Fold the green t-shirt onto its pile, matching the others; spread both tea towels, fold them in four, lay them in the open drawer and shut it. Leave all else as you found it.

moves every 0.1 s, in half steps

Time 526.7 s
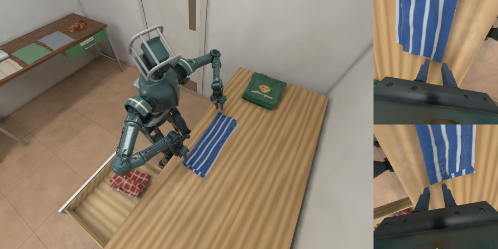C555 R488757360518597487580478445030e417694324 L558758462518598488419522555030e549697544

R539480472511500514500e536482496 L539478472509500514500
R549488466509500512500e540486496 L549488468507500512500
R548488464506500510503e540492498 L551488466506500510503
R548488464506500510500e538494498 L551488466506500510500
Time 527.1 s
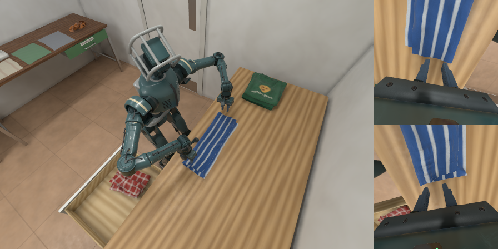C555 R498754353510599493582488444033e425692323 L568755456510599493418512556033e555698535

R548490464506500510500e542494500 L549488468506500510500
R549490466506500510500e546494502 L551486468506500508500
R545490468506500508500e546492504 L547488470506500508500
R529492479504500506500e528496503 L531492481
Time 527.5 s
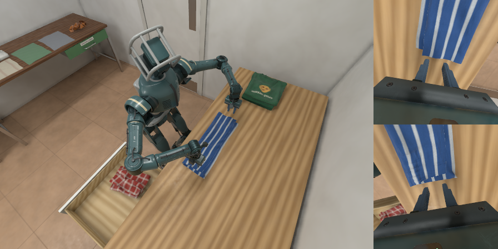C555 R508752346503600498582496444033e434690324 L578753449503600498417504556033e560698525

hold
L500500500500500500500
hold
hold
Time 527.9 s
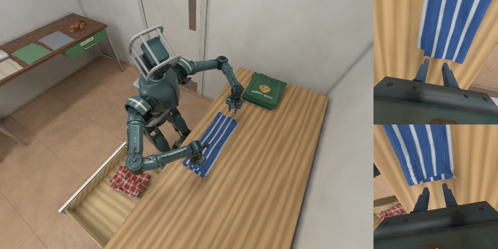C555 R508752346502600498583497444033e435690324 L578753449503600498417503556033e561698524

R504506500500516500500 L504508496500516500497
R504512500500532500500 L508514492500532500494
R506518500500540500500 L509518488502540500500
R506518500500540500500 L509516488502540498497
